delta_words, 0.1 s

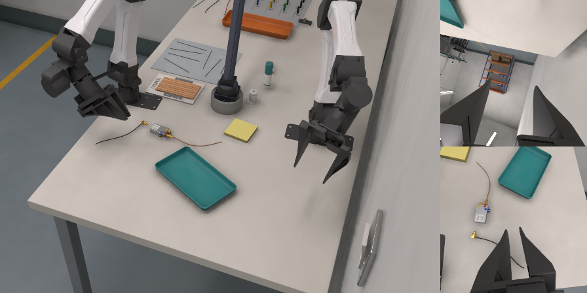R -219 923 1106, 57 76 -33, -20 -26 -94, 21. L 251 875 864, -53 51 -68, 82 9 -57, 75. Camera 1028, 3 68 73, 100 -4 0

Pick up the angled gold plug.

R right 14 down 6 away 12 tipaway 1 ccw 13 tipleft 7
